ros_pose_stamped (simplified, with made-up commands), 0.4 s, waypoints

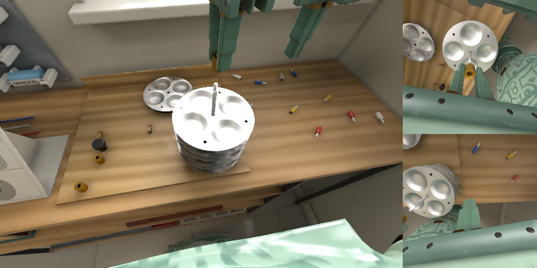R 425 -215 284, 0 1 -100, 18 -98 0, 0. L 403 -78 297, 1 0 -100, -98 -17 -1, 20. Base. Camera 180 -12 438, 54 -9 -84, -17 -99 0
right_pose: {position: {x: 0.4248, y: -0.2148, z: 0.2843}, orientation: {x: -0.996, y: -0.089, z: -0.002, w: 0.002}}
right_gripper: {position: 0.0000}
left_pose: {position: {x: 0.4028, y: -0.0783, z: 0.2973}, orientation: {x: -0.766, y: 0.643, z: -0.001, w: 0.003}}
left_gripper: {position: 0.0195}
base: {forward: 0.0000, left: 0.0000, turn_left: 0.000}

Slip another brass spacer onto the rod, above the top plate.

right_pose: {position: {x: 0.4246, y: -0.2146, z: 0.2845}, orientation: {x: -0.996, y: -0.088, z: -0.003, w: 0.002}}
right_gripper: {position: 0.0002}
left_pose: {position: {x: 0.4008, y: -0.0758, z: 0.2668}, orientation: {x: -0.766, y: 0.642, z: -0.001, w: 0.003}}
left_gripper: {position: 0.0097}
